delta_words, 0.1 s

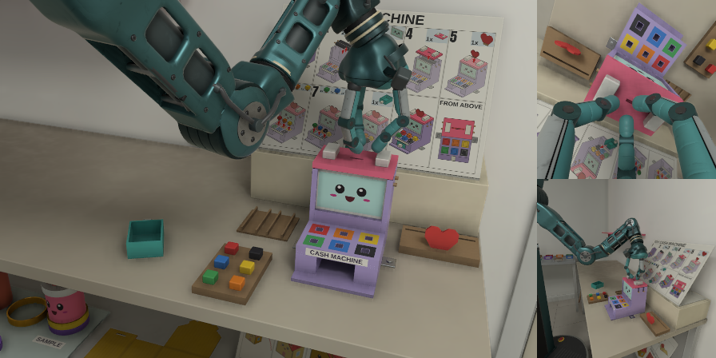R 156 274 741, 0 100 0, -95 0 30, 19, tips 0 -18 152, 15 9 152, -15 9 152. Base. Camera 456, 1 42 91, 100 -3 0

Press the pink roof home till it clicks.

R left 3 close 6t500504499i495497498m506497498 B500500500
